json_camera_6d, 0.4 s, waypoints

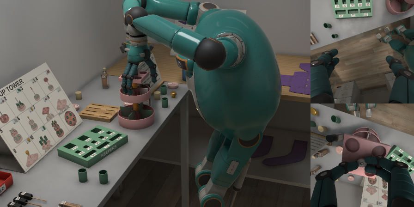R -90 -127 1898, -1 87 49, -3 48 -87, 12, tips 0 -16 129, 12 13 130, -12 12 131. L -49 -66 1580, 4 91 42, 67 -33 67, 114, tips 0 67 145, 12 -65 147, -12 -65 146. Base. Camera 914, -4 -90 -42
{"right": {"position": [-0.090, -0.127, 1.898], "rotation": [0.999, 0.025, -0.021, -0.031, 0.485, -0.874], "gripper": 0.012, "thumb": [0.000, -0.016, 0.129], "index": [0.012, 0.013, 0.130], "middle": [-0.012, 0.012, 0.131]}, "left": {"position": [-0.049, -0.066, 1.580], "rotation": [-0.744, -0.255, 0.618, 0.667, -0.335, 0.665], "gripper": 0.114, "thumb": [0.000, 0.067, 0.145], "index": [0.012, -0.065, 0.147], "middle": [-0.012, -0.065, 0.146]}, "base": [0.000, 0.000, 0.000]}

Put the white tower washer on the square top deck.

{"right": {"position": [-0.089, -0.120, 1.901], "rotation": [0.999, 0.026, -0.021, -0.031, 0.484, -0.874], "gripper": 0.000, "thumb": [0.000, -0.013, 0.127], "index": [0.012, 0.010, 0.129], "middle": [-0.012, 0.008, 0.129]}, "left": {"position": [-0.049, -0.066, 1.580], "rotation": [-0.744, -0.255, 0.618, 0.667, -0.335, 0.665], "gripper": 0.115, "thumb": [0.000, 0.067, 0.145], "index": [0.012, -0.065, 0.146], "middle": [-0.012, -0.065, 0.146]}, "base": [0.000, 0.000, 0.000]}
